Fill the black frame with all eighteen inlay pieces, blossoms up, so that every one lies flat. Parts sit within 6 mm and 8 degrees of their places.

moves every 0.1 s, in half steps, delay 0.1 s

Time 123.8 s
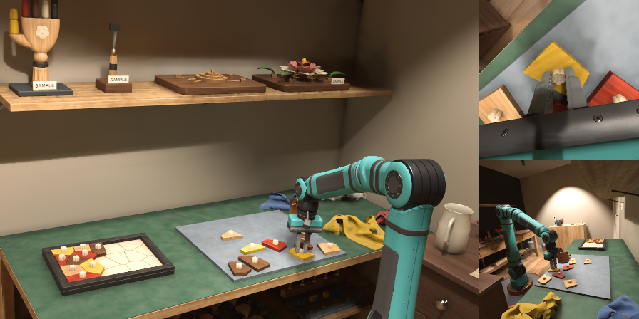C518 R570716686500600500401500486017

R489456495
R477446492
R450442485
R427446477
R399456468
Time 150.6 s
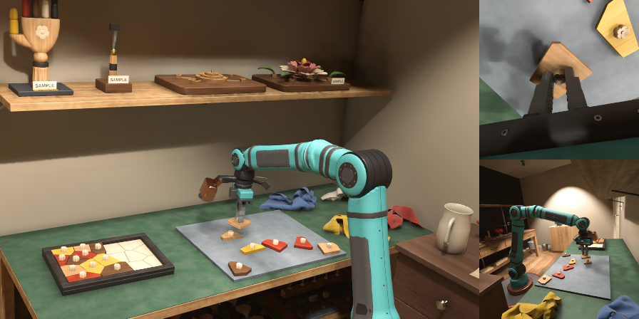C518 R513702709501600500526500403017

R365496437499514502500
R365496437499514502500
R364496439500514500500
R364498439502514501500
R365498440500512500500
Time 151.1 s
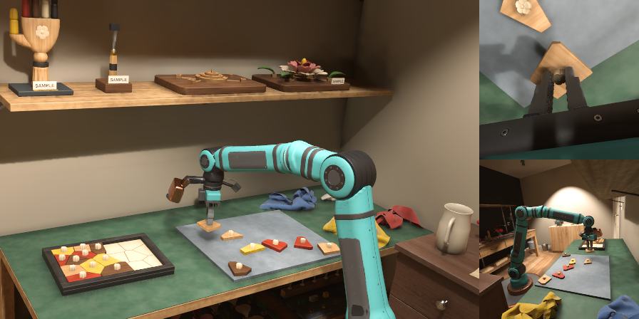C518 R486702697501600500517500401017

R366498438499512502500
R366498438499512502500
R366498438499514502500
R365496440501514503500
R365496440501514503500
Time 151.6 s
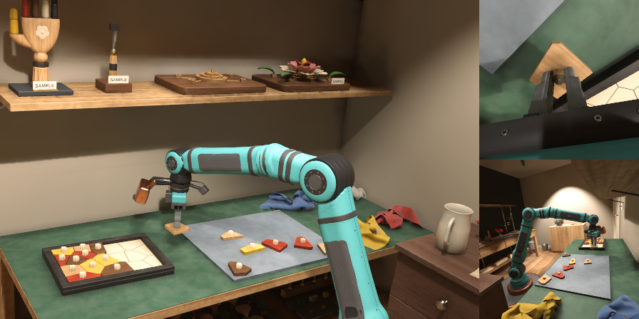C518 R459702685501600500508500400017

R365498440500512500500
R366500438500512500500
R368502439500512500500
R377506443499512502500
R390508449501512503500
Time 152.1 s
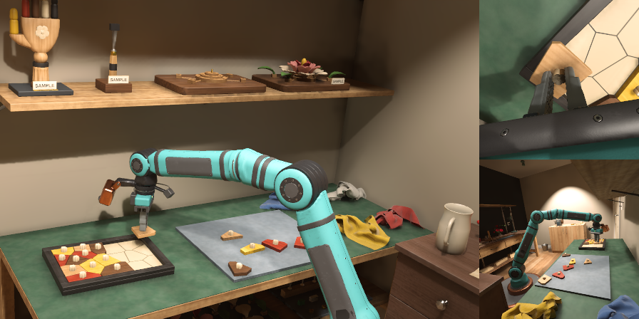C518 R432702674501600500499500400017

R410514459499510502500
R429518466499508502500
R452522479
R469524485
R485522490
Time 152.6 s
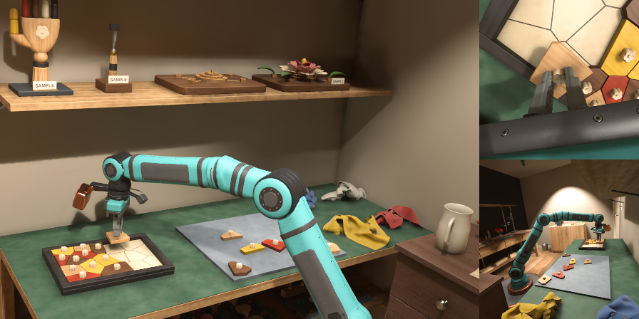C518 R414706666500600500492500400017

R494520494
hold
R502504501
R502500501
hold
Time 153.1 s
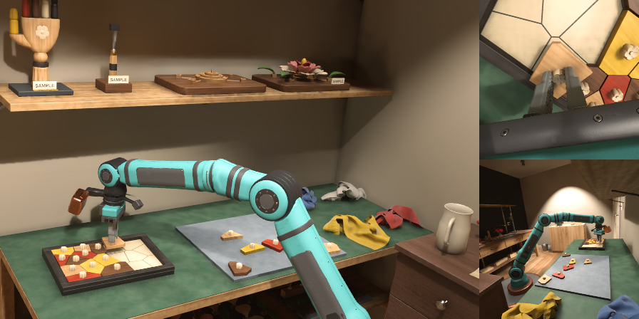C518 R412710665500600499492499400017

hold
R503496499
hold
hold
R504496500
R506494502
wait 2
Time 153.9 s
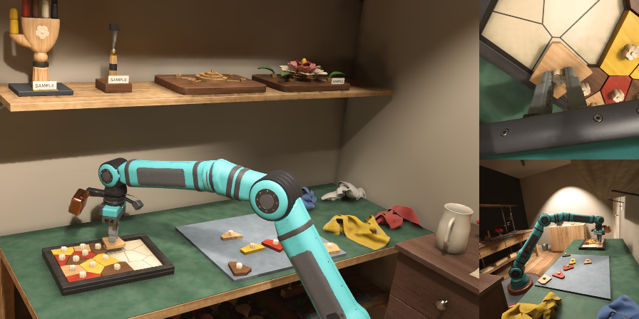C518 R412710665500600499492499400017

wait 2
R503500499
R503504499
R503510499
R503514499
R503516499
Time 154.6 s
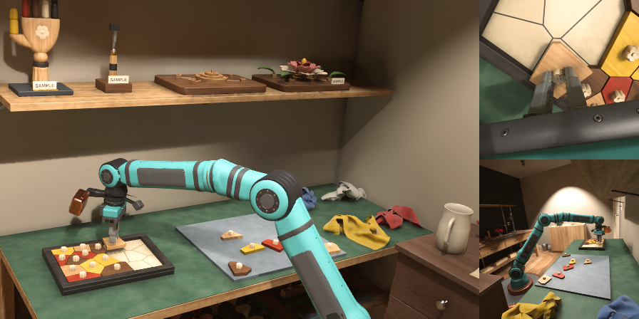C518 R413711665500600499492499400017

R503514499
R501510498
R501506498
hold
hold
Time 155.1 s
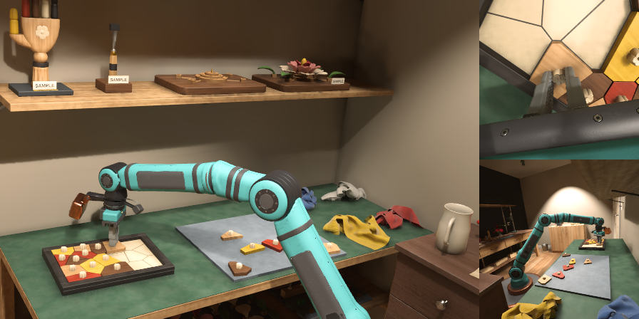C518 R413714665500600499492499400017

hold
R502498501500500500513
hold
hold
R503496499
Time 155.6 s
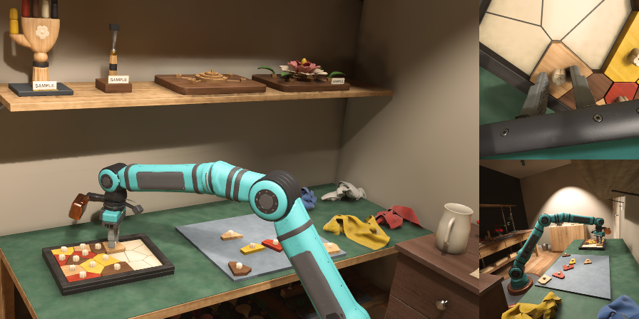C518 R412714665500600499492499400030

R503494499
R503484499
R504472500
R513462501
R527460506500498500500
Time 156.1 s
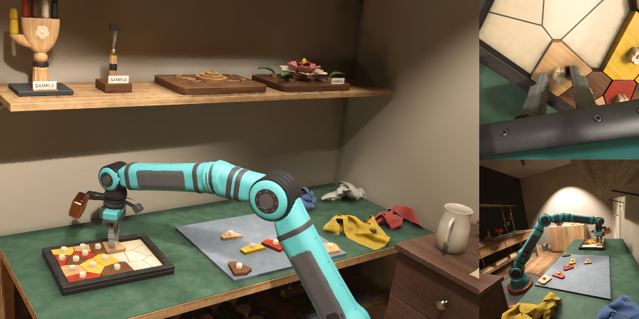C518 R413712665500600499492499400030

R553462513500496500500
R578468519500492500500
R606472528502490501500
R627478532500486500500
R641484536500486500500
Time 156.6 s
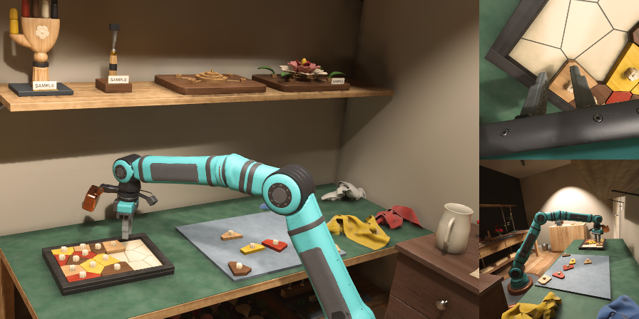C518 R425706668500600500496500400030

R645490536500486500500
R647494537500486500500
R649496538500486500500
R647496537501484498500
R649496538501484498500
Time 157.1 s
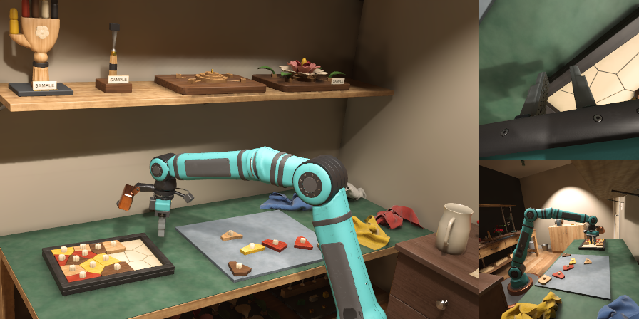C518 R453705676499600500506500400030

R647496537501486498500
R647498537500486500500
R647498537500486500500
R647498537500486500500
R647496537500486500500
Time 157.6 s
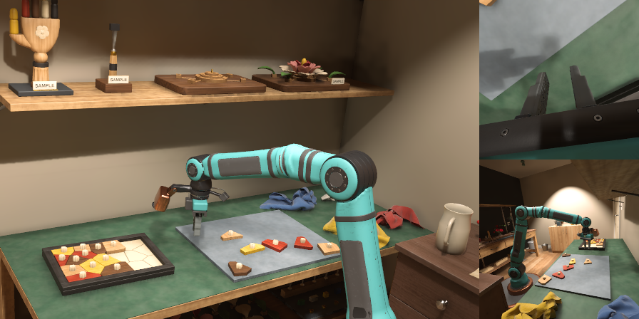C518 R482705683499600500516500401030

R647496537501486498500
R647496537501484498500
R647498537501484498500
R647498537501484498500
R647498537500486500500
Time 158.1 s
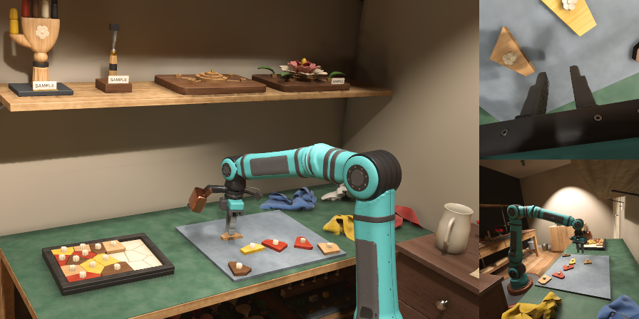C518 R510705691500600500527500404030

R647498537500486500500
R647496537500486500500
R647498537501486498500
R647498537501486498500
R645498536501486498500
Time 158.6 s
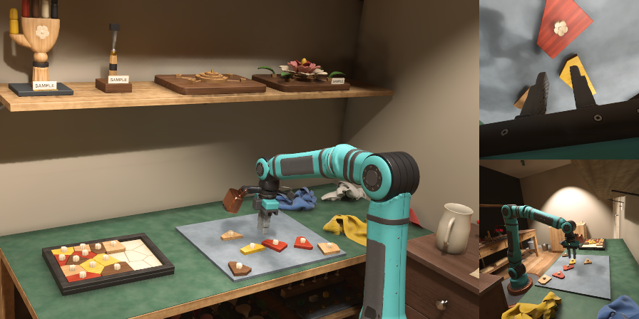C518 R539705698499600500536500407030

R643500537501486498500
R635502534499486497500
R623506531499486497500
R600508526501488498500
R580512520501492498500
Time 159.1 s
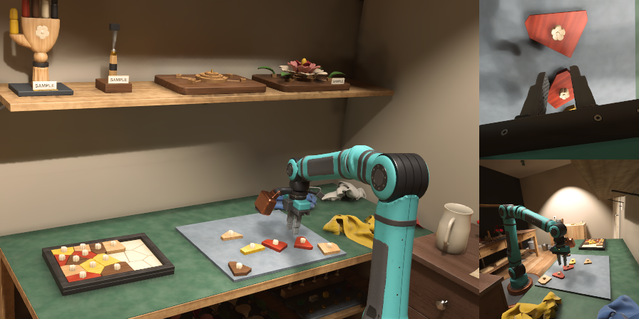C518 R565706705499600499545500411030

R553514513
R535516508501498498500
R519518503
R509516501
R504512498
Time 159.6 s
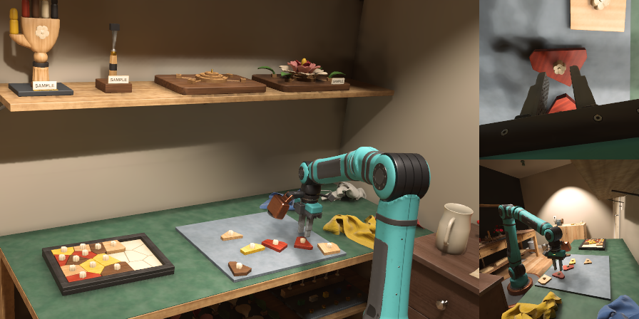C518 R575709707500600500548500412030

hold
hold
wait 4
R497498498
hold
hold
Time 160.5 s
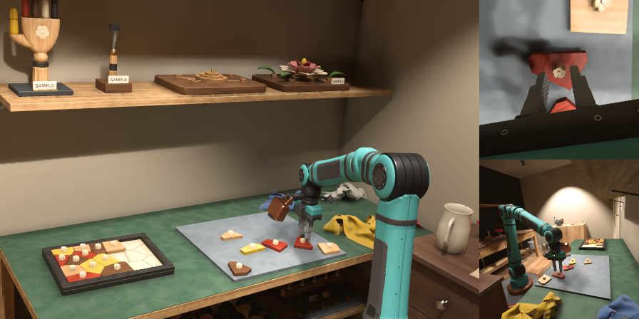C518 R575711707500600500548500412030

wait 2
R499508497
R499518497
R499524497
R499522497
R499516497
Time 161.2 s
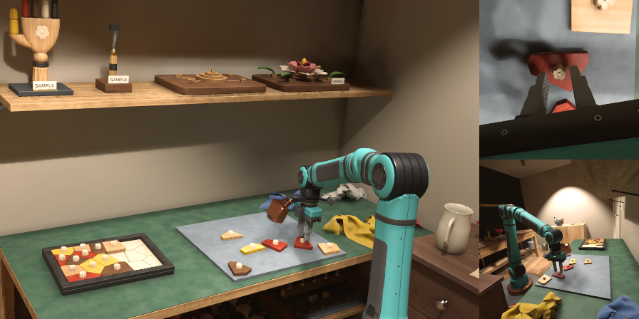C518 R574713707500600500548500412030

R499512497
hold
hold
hold
R501498498500500500470
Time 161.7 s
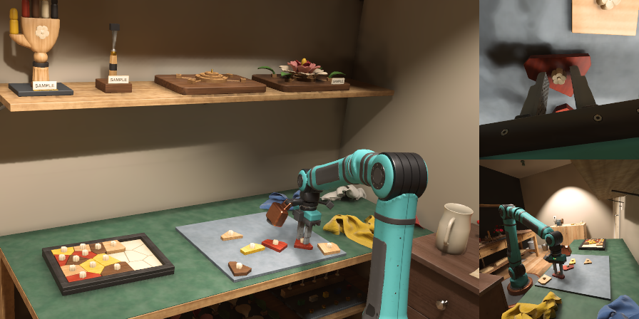C518 R574716707500600500548500412030

hold
hold
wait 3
R499486497
R497472498
R489456495500504500500
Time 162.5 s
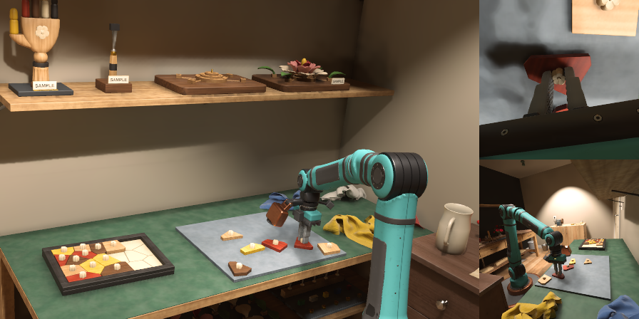C518 R575716707500600500548500412017

R476444489500510500500
R452442479500522500500
R427444470500532500500
R402456461500546500500
R382468455500554500500
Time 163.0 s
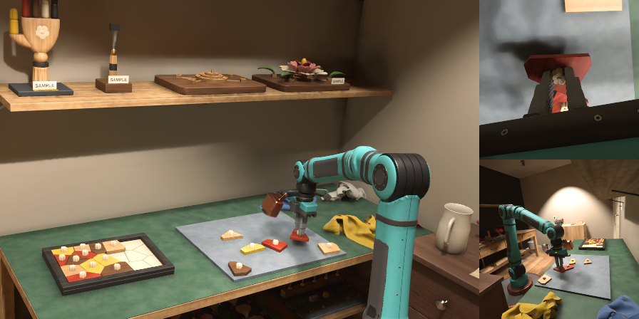C518 R568706705500600500539500408017

R369480449500560500500
R364486446500562500500
R362492445501562503500
R361496446501564503500
R361498446501564503500
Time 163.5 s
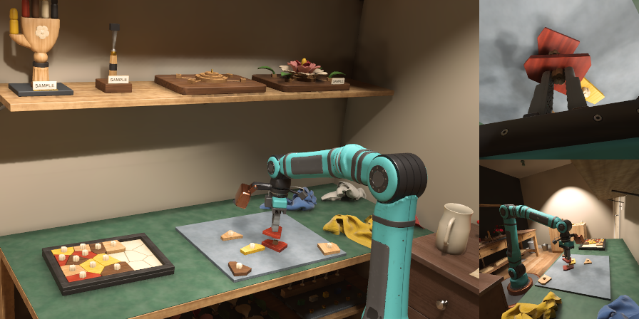C518 R544702696501600500501500400017

R361498446499564502500
R361496446500562500500
R362496445500562500500
R362498445502562501500
R364498446501564503500
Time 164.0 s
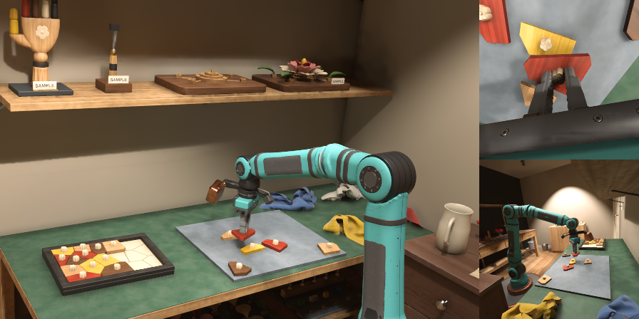C518 R517702686501600500459500409017

R364498446501564503500
R363498448499564502500
R363498448499564502500
R363498448500564500500
R364498446500564500500
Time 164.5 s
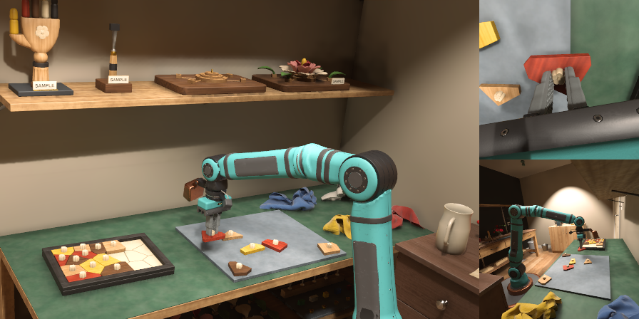C518 R489702676500600500424500435017

R364498446500564500500
R363498448501564503500
R363498448501564503500
R363498448499562502500
R364498446499562502500
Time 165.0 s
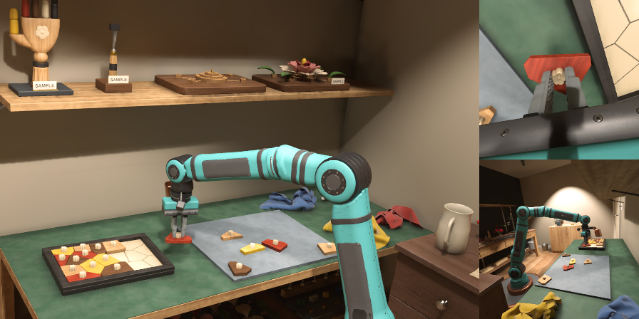C518 R462702666500600500404500473017

R365500447500562500500
R367502448500562500500
R375504451500560500500
R388510456499554502500
R408514465499544502500
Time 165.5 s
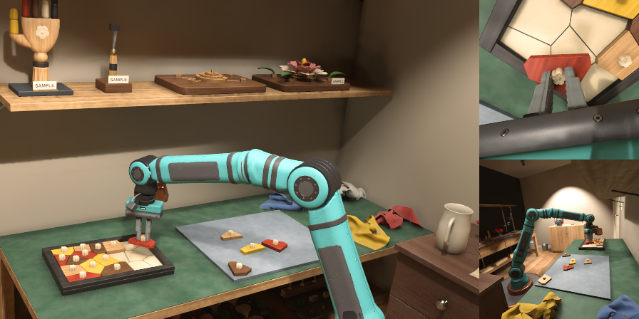C518 R435703656501600500401501515017

R430518472499534502500
R451522480499524502500
R468524487
R484522492500508500500
R493520496
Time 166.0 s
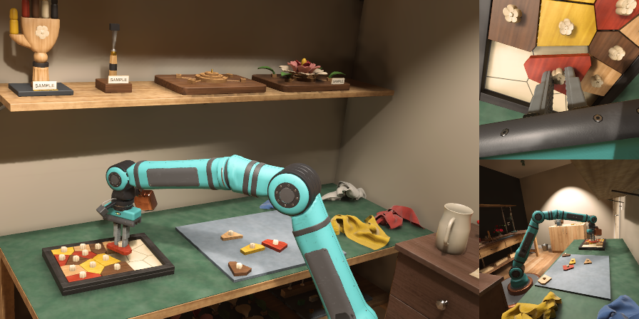C518 R421707651500600500407500537017

R499514497
hold
hold
hold
hold
hold
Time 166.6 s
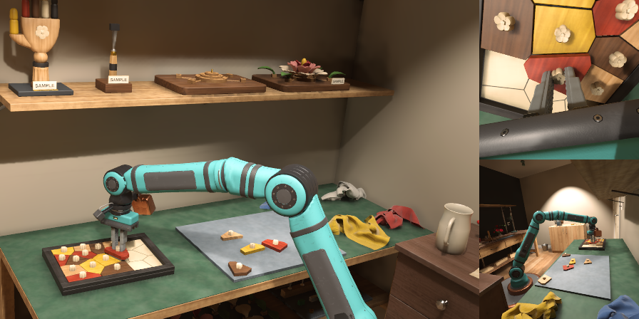C518 R420710650500600500408500539017

hold
R504496500
R506496502
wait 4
R502500501
R502502501
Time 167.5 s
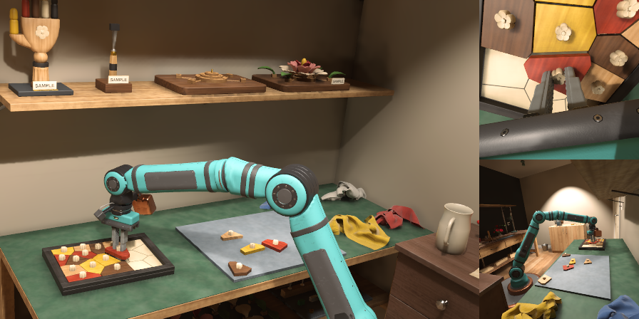C518 R420710650500600500408500539017

R502508501
R503512499
R503514499
R503514499
R503512499
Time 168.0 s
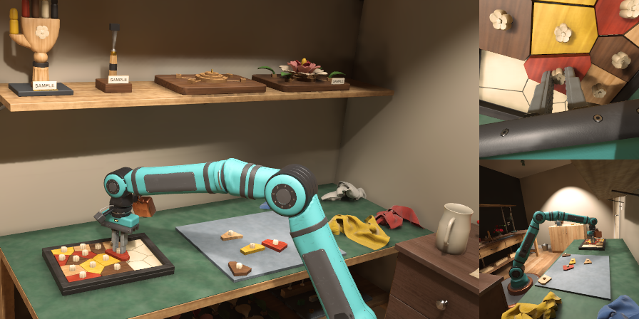C518 R420713650500600500408500539017

R503508499
hold
hold
hold
R501498498500500500513
hold
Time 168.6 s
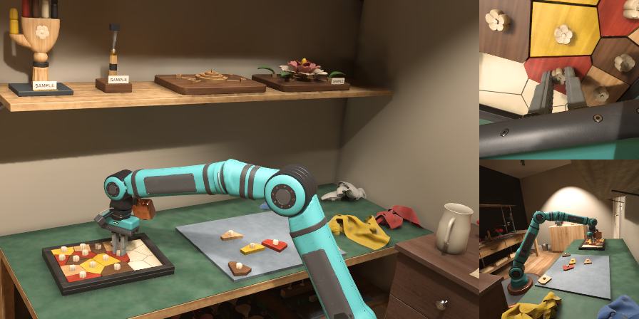C518 R420714650500600500408500539017

hold
hold
R503488499
R503476499
R508466503
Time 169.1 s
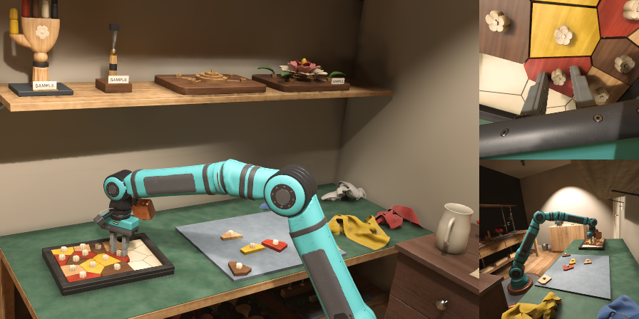C518 R420714650500600500408500539030

R517460506500498500500
R536462514500494500500
R561466523500492500500
R587470532500488500500
R610476540502484501500
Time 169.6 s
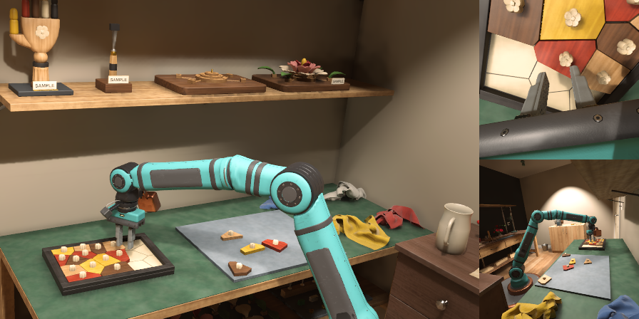C518 R426708653500600500407501536030

R624482544502482501500
R633488548500480500500
R637492550500480500500
R637494550500480500500
R637496550500480500500
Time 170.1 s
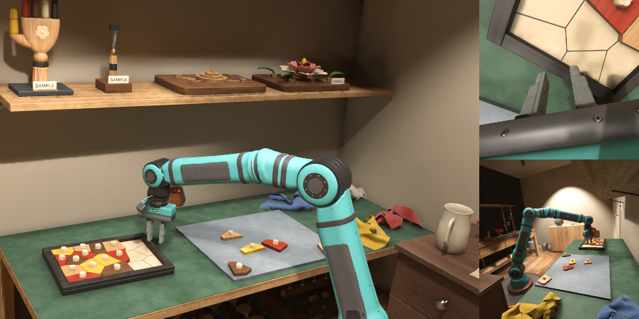C518 R450705662500600500403500524030

R637496550500480500500
R637498550500480500500
R637498550501480498500
R637496550501482498500
R637496550501482498500
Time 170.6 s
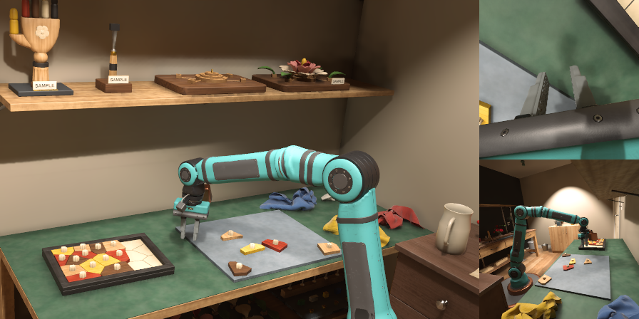C518 R476705671500600500401500511030

R637496550500480500500
R637496550500480500500
R637498550500480500500
R636498551501480498500
R637498550501480498500
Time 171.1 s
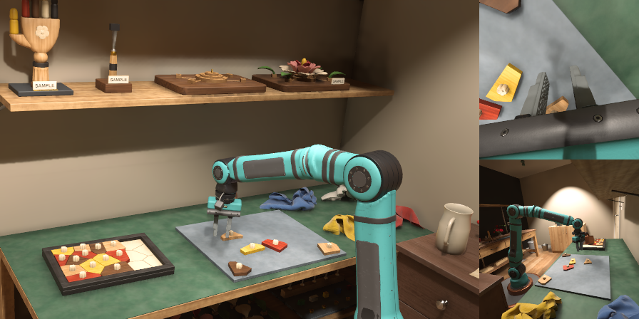C518 R503705681499600499400499497030

R637496550501480498500
R637498550501480498500
R635500549503480499500
R629502547501482498500
R619504543500484500500
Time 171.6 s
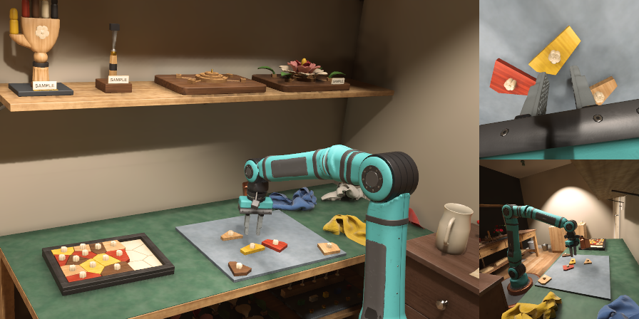C518 R529705691500600500401500484030

R604508538500486500500
R583510530500486500500
R563512521
R542514513501494498500
R526516507
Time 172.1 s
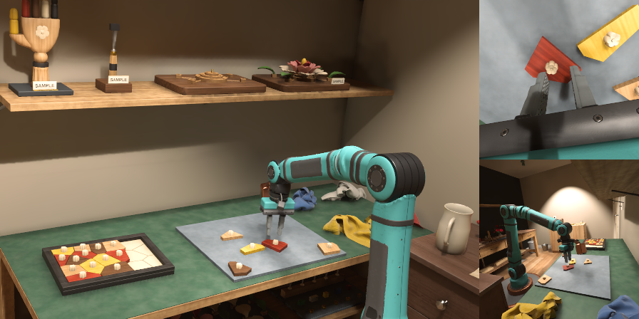C518 R547707698499600499403499475030

R512518503
R504516500
R501510498
hold
hold
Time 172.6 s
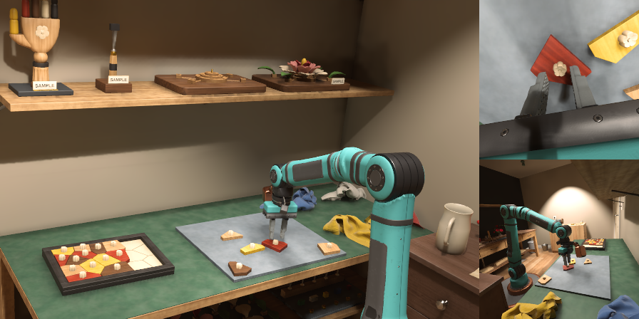C518 R549711699500600500403500474030

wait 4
R499498497
hold
hold
R498508499
R498518499
R499524497
R499522497
R499516497
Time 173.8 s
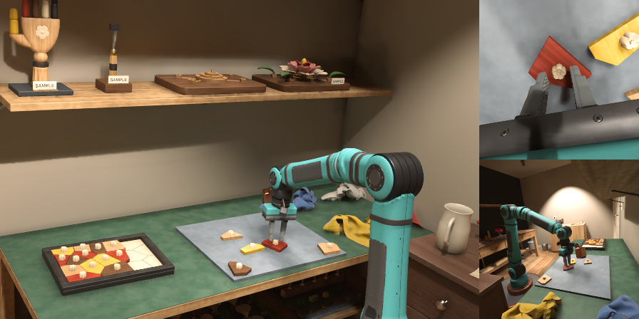C518 R549713699500600500403500474030

R501512498
hold
hold
hold
R499498497500500500470
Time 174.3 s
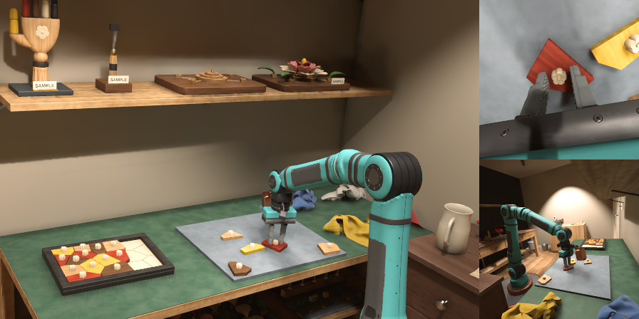C518 R549716699500600500403500474030

hold
hold
hold
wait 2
R501486498
R498474499
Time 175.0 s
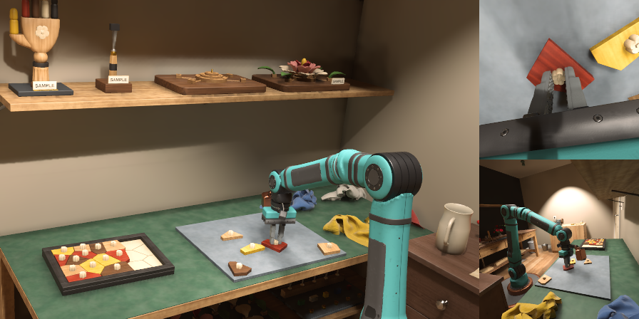C518 R549716698500600499403500474017

R491456496502504501500
R475446494502510501500
R453442489500522500500
R427446484500532500500
R400456478500544500500
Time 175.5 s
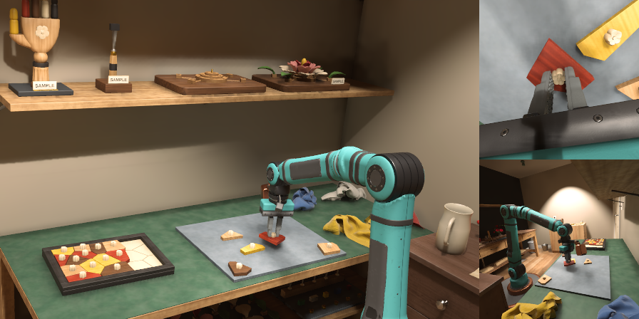C518 R545707698500600500402500481017

R380466475500554500500
R366478471500558500500
R362486471500562500500
R359492471500562500500
R360494470499562502500
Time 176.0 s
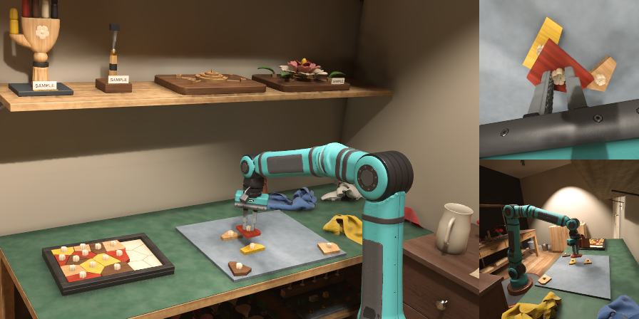C518 R521702693501600500402500518017

R360496470499562502500
R360498470499562502500
R360498470500564500500
R359498471502564501500
R361498473502562501500
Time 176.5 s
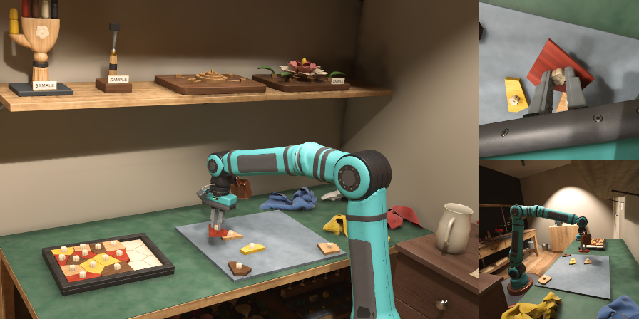C518 R493702688501600500418501557017

R362498471499562502500
R362498471499562502500
R362498471499562502500
R362498471499562502500
R362498471499562502500
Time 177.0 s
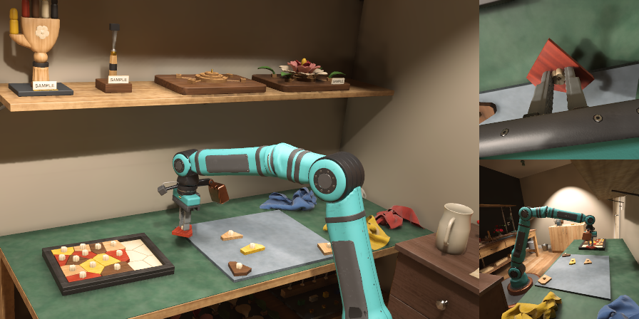C518 R465702683501600500449500586017

R362500471499562502500
R364502472500562500500
R372506473500558500500
R385510476499552502500
R408514481501544503500
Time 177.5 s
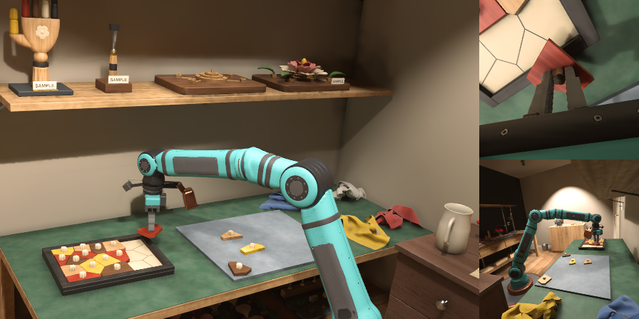C518 R439703677501600500488500599017

R427518484501534503500
R452522490501524503500
R468522494499514502500
R483524496500508500500
R494520498
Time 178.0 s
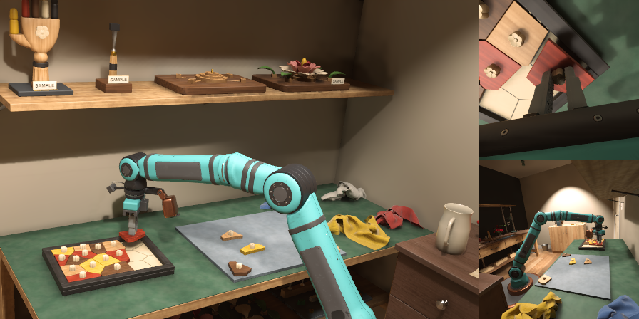C518 R426707675500600500508500600017

R499512497
hold
R503500499
hold
hold
hold
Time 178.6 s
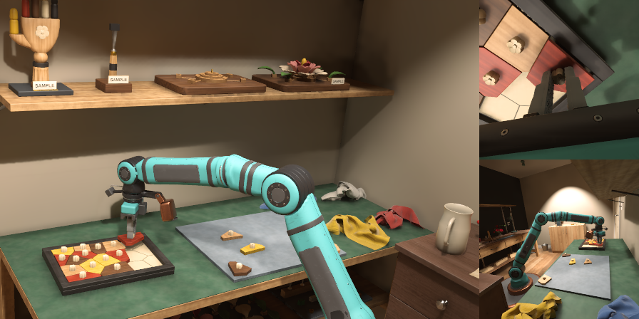C518 R425710675500600500509500600017

hold
R504496500
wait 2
R503498502
R503502502
R502508501
R503514499
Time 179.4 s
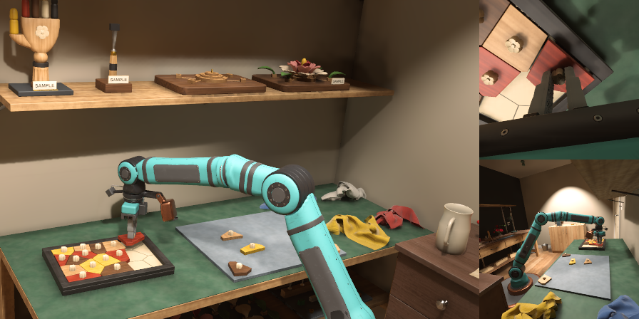C518 R426710675500600500509500600017

R503516499
R503514499
R503510499
R503506499
R503504499
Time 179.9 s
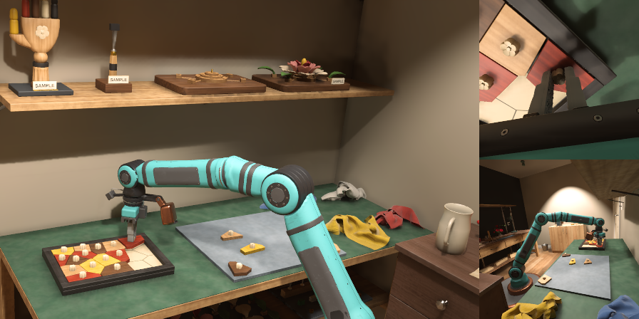C518 R426713675500600500509500600017

hold
hold
hold
hold
R503498499500500500513
hold
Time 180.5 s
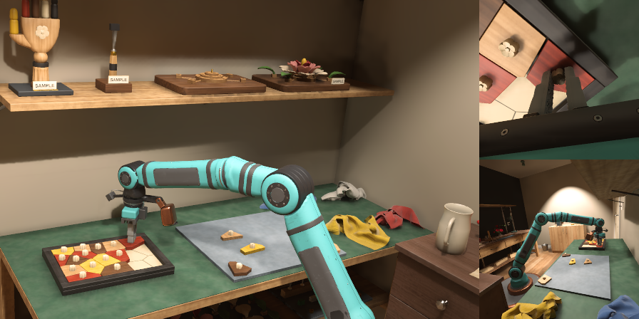C518 R426714675500600500509500600017

hold
hold
R501490498
R501478498
R507466497
R519460496500498500500
